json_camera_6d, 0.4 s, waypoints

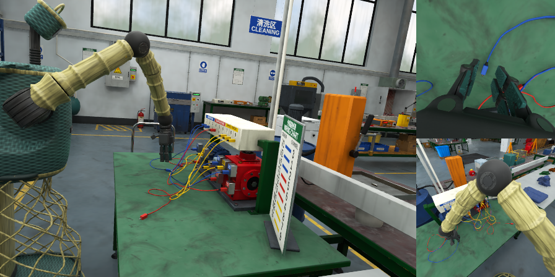R -246 114 1721, 0 99 16, 22 -15 96, 36. Base. Camera 533, 10 -98 -18
{"arm": {"position": [-0.246, 0.114, 1.721], "rotation": [-0.975, -0.038, 0.221, 0.224, -0.154, 0.962], "gripper": 0.036}, "base": [0.000, 0.000, 0.000]}

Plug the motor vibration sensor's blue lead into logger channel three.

{"arm": {"position": [-0.253, 0.169, 1.732], "rotation": [-0.971, -0.040, 0.237, 0.240, -0.161, 0.957], "gripper": 0.036}, "base": [0.000, 0.000, 0.000]}
